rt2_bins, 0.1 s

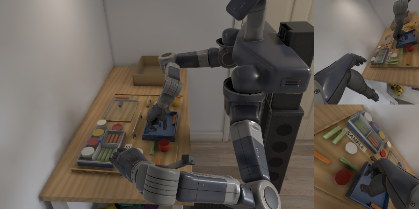R 392 19 90, -21 -16 -96, 98 0 -22, 16, tips 15 25 125, 16 68 125, 6 44 74, -10 40 66, -21 39 60. L 403 438 248, 26 -31 -91, -59 70 -41, 96, tips 15 12 123, 21 -106 124, 4 -106 125, -13 -107 122, -28 -104 102. Base. Camera 230 926 788, 15 -84 -52, -99 -14 -6

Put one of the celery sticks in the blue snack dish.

0 134 146 126 124 119 130 212 128 128 128 128 128 128 128 128 128 128 128 128 128 128 128 128 128 128 128 128 128 0 128 128 128 128 128 128 128 128 128 128 128 128 128 128 128 128 128 128
